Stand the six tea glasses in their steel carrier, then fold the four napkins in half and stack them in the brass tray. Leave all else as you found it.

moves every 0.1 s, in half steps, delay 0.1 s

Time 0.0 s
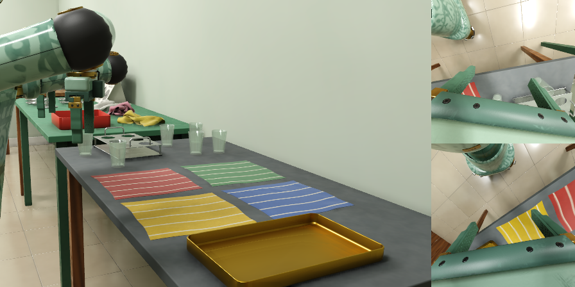C511 R431548494500600500492500600110e450496424 L364555623501600500493501600110e424513588

hold
B500502500
B499507500
R499500501 L499500501 B497515500
B495522500
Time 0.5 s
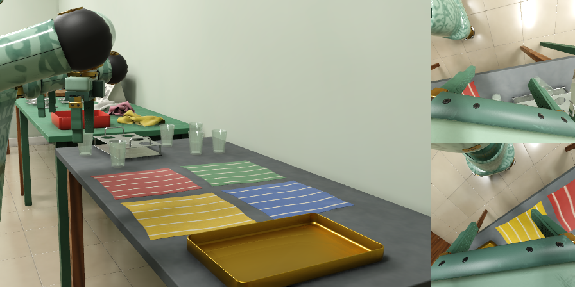C511 R431548496500600500492500600110e450496426 L364555625501600500493500600110e424513589

B494528500
B493534499
B492539499
B492543499
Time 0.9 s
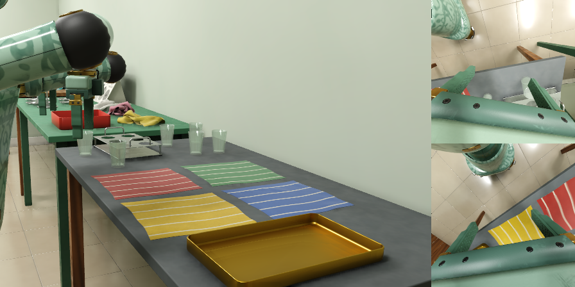C511 R427548508500600500492500600110e446496437 L360555638501600500493500600110e421513600

B491546500
B491547500
B490547500
B491546499
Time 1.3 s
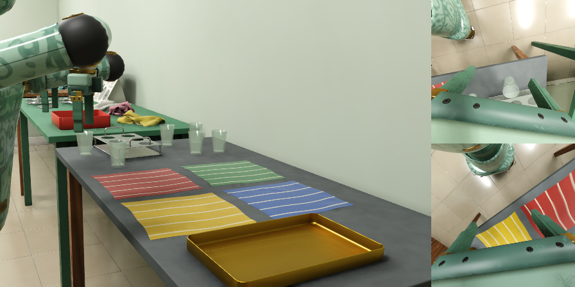C511 R421548528500600500493500600110e441496456 L355555657501600499493501600110e416513619

B491544499
B492541500
B493536500
B494531500
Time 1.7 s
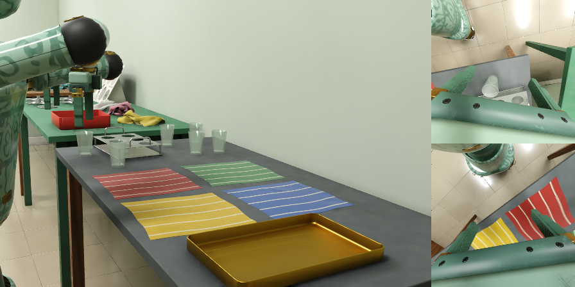C511 R416548546500600500493500600110e436496474 L350555676501600499493501600110e411513638

B495525500
B496518500
R500498497 B498511500
hold
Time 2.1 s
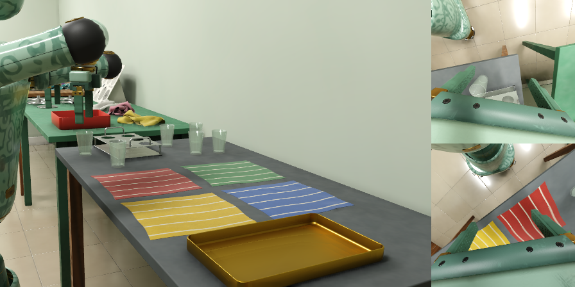C511 R414548556500600500493500600110e433496486 L347555686501600499493501600110e408513650

hold
L500498497
hold
hold
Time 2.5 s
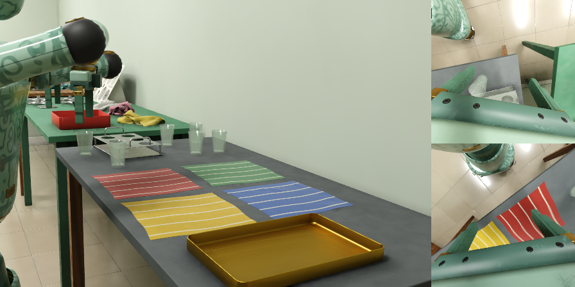C511 R414548556500600500493500600110e433496486 L348555685501600499493501600110e408513650

L514506494500504500485
L532512484500506500500
L551520474500510500500
L563526470500514500500
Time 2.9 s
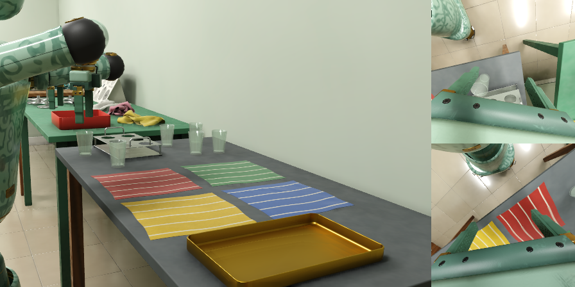C511 R414548556500600500493500600110e433496486 L352557683501600499496501600095e410515647

L570530468500516500500
L572530467500516500500
L572528467500516500500
L569528467500516500500
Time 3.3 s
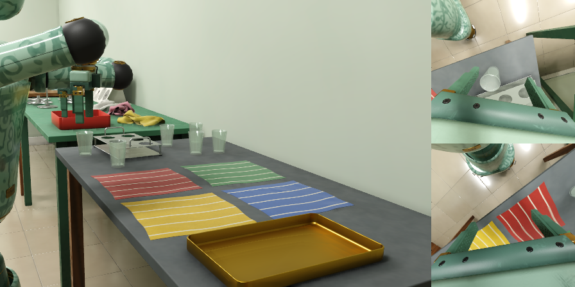C511 R414548556500600500493500600110e433496486 L367564676500600500508500600095e420521633

L561524473501514499500
L551520477500510497500
L538516481499508499500
L527512487500506500500
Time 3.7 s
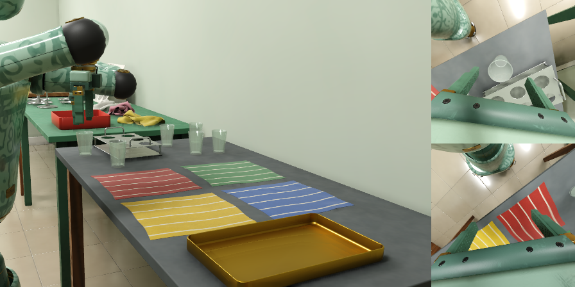C511 R414548556500600500493500600110e433496486 L380569671500600500517500599095e425527619

L514504494
hold
hold
hold
